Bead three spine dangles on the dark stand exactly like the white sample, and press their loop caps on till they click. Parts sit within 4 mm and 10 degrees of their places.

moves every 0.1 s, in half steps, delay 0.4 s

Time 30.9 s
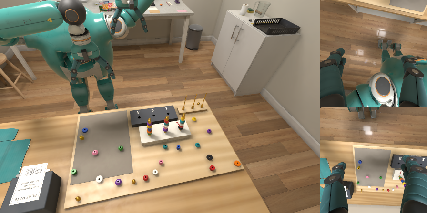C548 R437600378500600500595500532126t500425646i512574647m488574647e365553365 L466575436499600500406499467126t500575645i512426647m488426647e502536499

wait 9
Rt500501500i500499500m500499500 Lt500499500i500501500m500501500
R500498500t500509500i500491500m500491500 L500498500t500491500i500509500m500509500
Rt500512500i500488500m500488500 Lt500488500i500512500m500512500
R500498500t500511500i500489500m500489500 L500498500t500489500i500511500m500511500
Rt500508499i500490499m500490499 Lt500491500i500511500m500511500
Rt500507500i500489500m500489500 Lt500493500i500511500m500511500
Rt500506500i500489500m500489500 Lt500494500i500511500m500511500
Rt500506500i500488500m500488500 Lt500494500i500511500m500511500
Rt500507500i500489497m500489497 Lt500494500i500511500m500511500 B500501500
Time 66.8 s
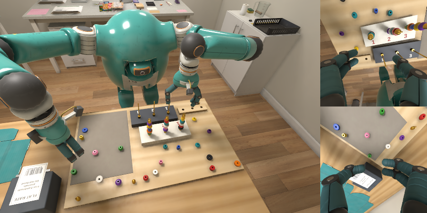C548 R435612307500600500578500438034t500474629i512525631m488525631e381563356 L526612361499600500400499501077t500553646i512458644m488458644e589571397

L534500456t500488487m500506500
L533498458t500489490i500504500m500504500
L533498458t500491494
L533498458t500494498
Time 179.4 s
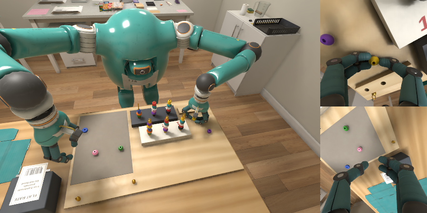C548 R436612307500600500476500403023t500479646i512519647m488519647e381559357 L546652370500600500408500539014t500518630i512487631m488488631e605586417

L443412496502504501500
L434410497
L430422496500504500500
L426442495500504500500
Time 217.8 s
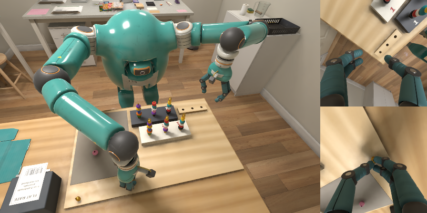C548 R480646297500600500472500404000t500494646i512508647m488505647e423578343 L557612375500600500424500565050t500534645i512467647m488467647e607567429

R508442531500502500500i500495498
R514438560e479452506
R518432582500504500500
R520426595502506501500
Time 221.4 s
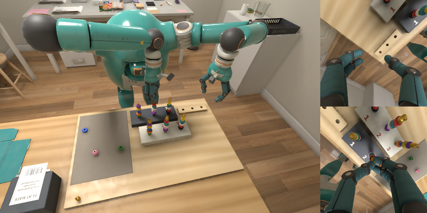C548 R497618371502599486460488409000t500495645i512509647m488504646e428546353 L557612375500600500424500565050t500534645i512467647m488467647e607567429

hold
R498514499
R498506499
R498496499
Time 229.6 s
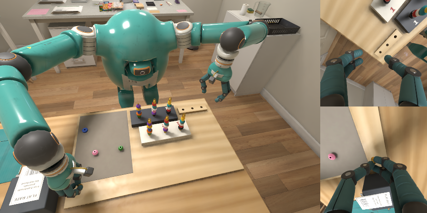C548 R440634291500600500498500400000t500494645i512508647m488503646e394572348 L557612375500600500424500565050t500534645i512467647m488467647e607567429

R556462608502516499500 L500502500
R555460605502516501500
R556458608502516501500e522462504
R554460607502516501500
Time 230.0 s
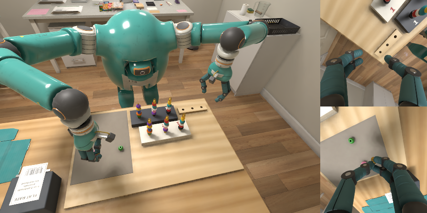C548 R452625314500600499487499401000t500494645i512508647m488503646e389563352 L557612375500600500424500565050t500534645i512467647m488467647e607567429

R554460607502516499500
R555460605502518499500
R553462603502516501500
R547472589502514501500
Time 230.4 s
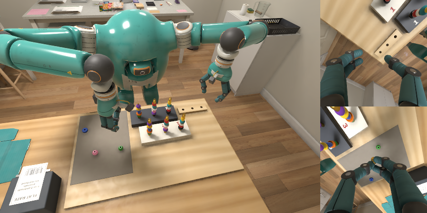C548 R464616337500600499475499403000t500494645i512508647m488503646e391557353 L557612375500600500424500565050t500534645i512467647m488467647e607567429

R536484569500510500500e542470506
R518494537501506498500e523480507
R505498512
hold
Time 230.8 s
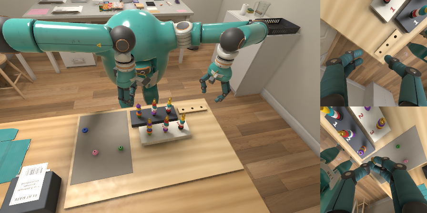C548 R476608360499600500464499407000t500494645i512508647m488503646e401549353 L557612375500600500424500565050t500534645i512467647m488467647e607567429

hold
R500518500493500496500
R499536502485500494500
R499536502487500494500
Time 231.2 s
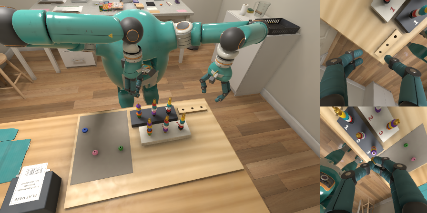C548 R480607367500600500460500408000t500494645i512508647m488503646e406544354 L557612375500600500424500565050t500534645i512467647m488467647e607567429

R499530502491500495500
R499522502
R500516500
R500514500
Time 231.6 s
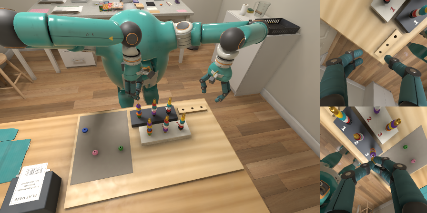C548 R480611367503600493460495409000t500494645i512508647m488503646e406545354 L557612375500600500424500565050t500534645i512467647m488467647e607567429

R500514500
R500510500
hold
hold
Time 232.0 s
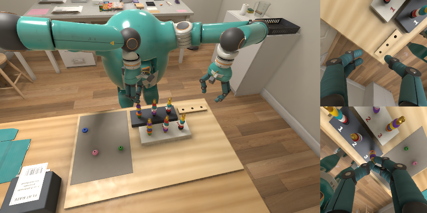C548 R480616367505599490460493409000t500494645i512508647m488503646e406547353 L557612375500600500424500565050t500534645i512467647m488467647e607567429

hold
R500506500
R500512500
R500516500
R498520499500500500500
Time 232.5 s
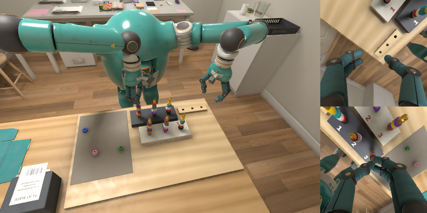C548 R480618367504599491460493409000t500494645i512508647m488503646e406548353 L557612375500600500424500565050t500534645i512467647m488467647e607567429

R498520501
R498514501
R498506499
R498496499
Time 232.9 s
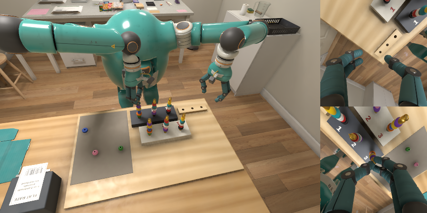C548 R480618367505599490460493409000t500495645i512508647m488503646e406548352 L557612375500600500424500565050t500534645i512467647m488467647e607567429

R500488500
R500482500
R500486500t500503499i500495499
hold
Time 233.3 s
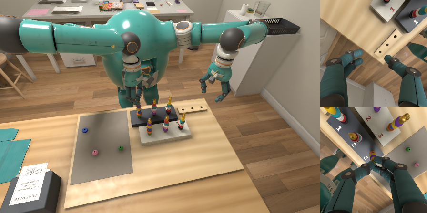C548 R480619367505599490460493409000t500495645i512509647m488504646e406548352 L557612375500600500424500565050t500534645i512467647m488467647e607567429

hold
Rm500498499
R500498500
R500488500
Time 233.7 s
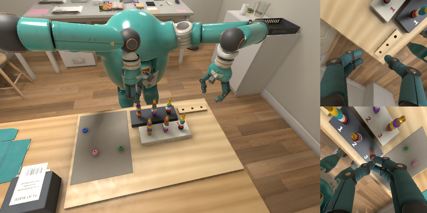C548 R480616367505599490460493409000t500495645i512508647m488504646e406547353 L557612375500600500424500565050t500534645i512467647m488467647e607567429

R500476500
R500468500
R501466498
R501472498e497484510
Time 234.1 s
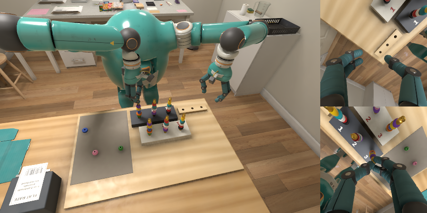C548 R480615367505599490460493409000t500494645i512508648m488503646e406547353 L557612375500600500424500565050t500534645i512467647m488467647e607567429

R500482500e496488507
R500490500e499494504
hold
hold
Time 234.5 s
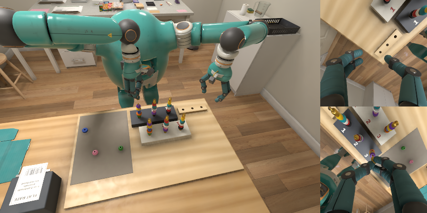C548 R480609367505599490460493409000t500494645i512508648m488503646e405545354 L557612375500600500424500565050t500534645i512467647m488467647e607567429

hold
R500518500501500504500
R500536500502500507500
R502536501502500507500
R502528501
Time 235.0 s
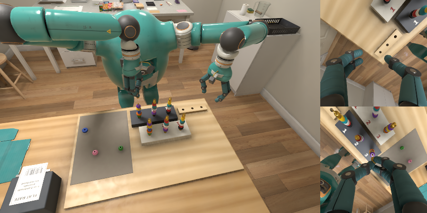C548 R480607367505599490460493409000t500494645i512508648m488503646e405543355 L557612375500600500424500565050t500534645i512467647m488467647e607567429

R499522502
R500516500
R500514500
R500514500
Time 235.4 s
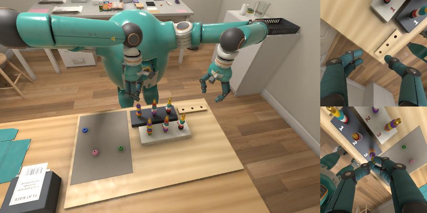C548 R480612367501600491460492409000t500494645i512508648m488503646e408545354 L557612375500600500424500565050t500534645i512467647m488467647e607567429

R500510500
hold
hold
hold
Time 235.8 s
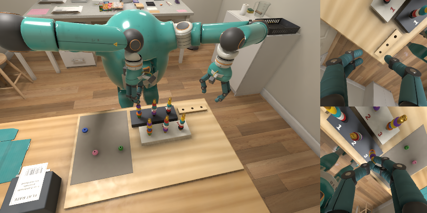C548 R480616367501600491460492409000t500494645i512508648m488503646e408547353 L557612375500600500424500565050t500534645i512467647m488467647e607567429

R500506500
R500512500
R500518500
R498524499
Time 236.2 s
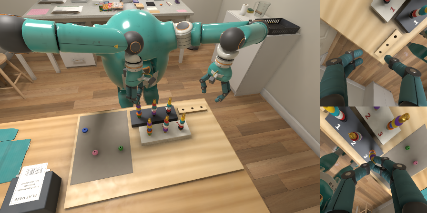C548 R480618367501600491460492409000t500494645i512508648m488503646e409548352 L557612375500600500424500565050t500534645i512467647m488467647e607567429

R498524499
hold
Rt500503499i500494498
Rm500497499
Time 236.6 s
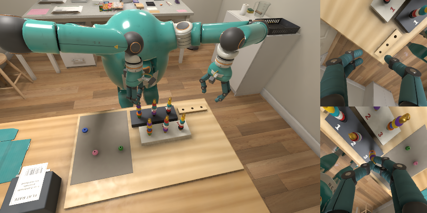C548 R480618367501600491460492409000t500495645i512508647m488504646e409548352 L557612375500600500424500565050t500534645i512467647m488467647e607567429

R496510501
R496498501
R498488499
R501482498e500488506
R502484501t500503499i500495498m500498499e500486506
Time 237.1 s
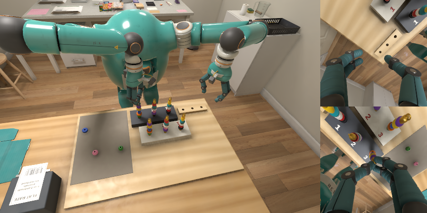C548 R480619367502600490460492409000t500496644i512509647m488504646e409548352 L557612375500600500424500565050t500534645i512467647m488467647e607567429

R500494500
hold
hold
hold
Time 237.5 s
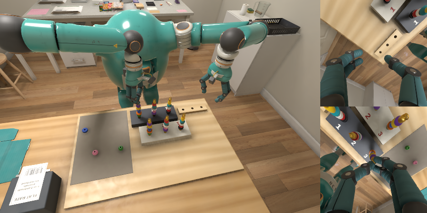C548 R480617367501600491460492409000t500495645i512508647m488503646e408547353 L557612374500600500424500565050t500534645i512467647m488467647e607567429

R500508500
R500516500
R500512500
hold
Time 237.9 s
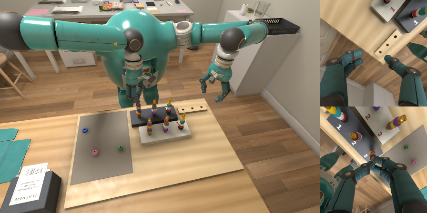C548 R480616367501600491460492409000t500495645i512508647m488503646e408546353 L557612375500600500424500565050t500534645i512467647m488467647e607567429

hold
R500502500t500502499i500497499m500499500
Rt500501500i500499500
R500500500t500499500i500501500m500501500
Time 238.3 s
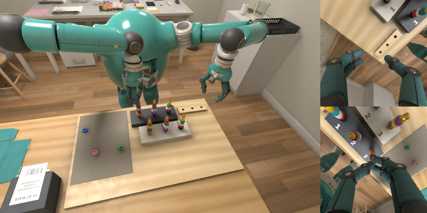C548 R480618367501600491460492409000t500495645i512508647m488503646e409547352 L557612375500600500424500565050t500534645i512467647m488467647e607567429

R500494500t500498500i500502500m500502500
R498476499t500496500i500504500m500504500
R494460498t500495500i500505500m500505500
R478464491502500501500t500488500i500511499m500513500
R457476483506500502500t500481500i500518499m500520500
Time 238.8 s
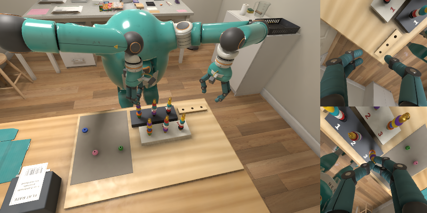C548 R480618367501600491460492409000t500494645i512509648m488504646e409547352 L557612375500600500424500565050t500534645i512467647m488467647e607567429

R427490471506500502500t500475500i500523499m500523500
R403498461506500500500t500473500i500525500m500527500
R393502459506500500500t500481500i500517500m500520500e386522540
R399502462506500502500
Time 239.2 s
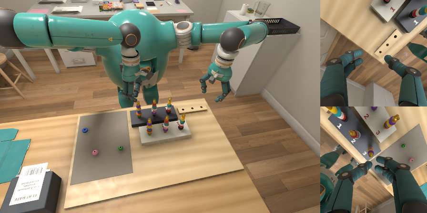C548 R476611366501600492460493409011t500486645i512516647m488512646e405545354 L558612375500600500424500565050t500534645i512467647m488467647e607567429

R420500468506500502500m500506500
R444500477506500502500
R470500487
hold
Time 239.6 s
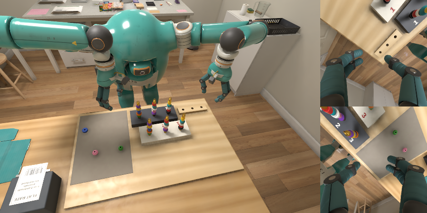C548 R456611358501600497460498408065t500458646i512541647m488539647e384549360 L557612375500600500424500565050t500534645i512467647m488467647e607567429

hold
hold
hold
hold
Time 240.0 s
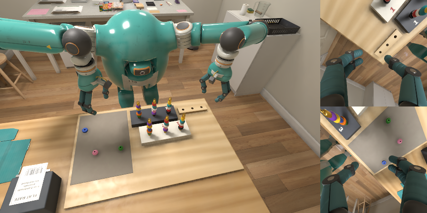C548 R445611354500600500460500408069t500456646i512543647m488543647e372553366 L557612375500600500424500565050t500534645i512467647m488467647e607567429

hold
hold
hold
hold
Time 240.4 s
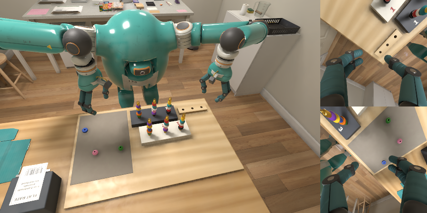C548 R445611354500600500460500408069t500456646i512543647m488543647e372553366 L557612375500600500424500565050t500534645i512467647m488467647e607567429

hold
hold
hold
hold
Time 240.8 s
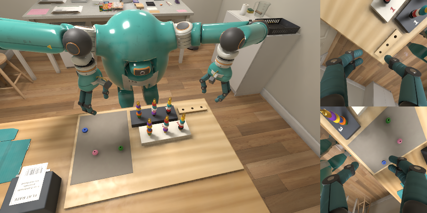C548 R445611354500600500460500408069t500456646i512543647m488543647e372553366 L557612375500600500424500565050t500534645i512467647m488467647e607567429

hold
hold
hold
hold
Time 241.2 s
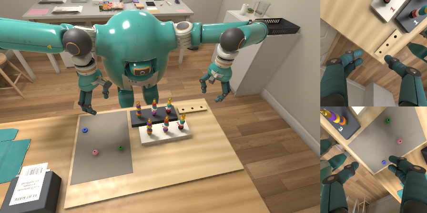C548 R445611354500600500460500408069t500456646i512543647m488543647e372553366 L557612375500600500424500565050t500534645i512467647m488467647e607567429

done
